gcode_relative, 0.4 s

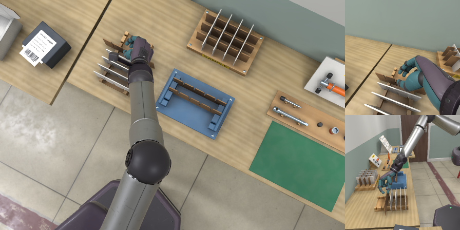R 524 512 103, -22 52 -83, 92 38 0, 14, tips 15 32 125, 24 61 125, 6 61 125, -10 40 66, -22 39 59. Camera 383 78 1389, 8 12 -99, 77 -64 -1

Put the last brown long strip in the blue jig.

G91 G1 X0.2 Y0.5 Z-19.8 A0.0 B0.0 C0.0 S14.0
